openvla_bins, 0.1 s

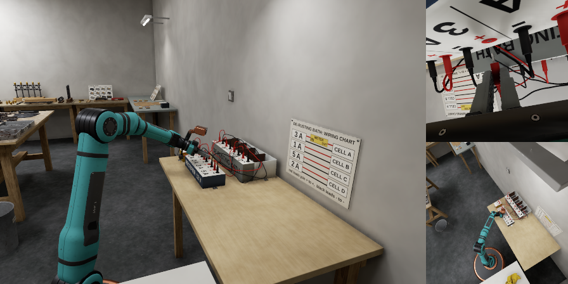R -32 77 1484, 89 43 14, -2 -28 96, 11. Camera 619, 1 -96 -28

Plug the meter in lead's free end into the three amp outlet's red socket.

128 128 128 128 128 128 0
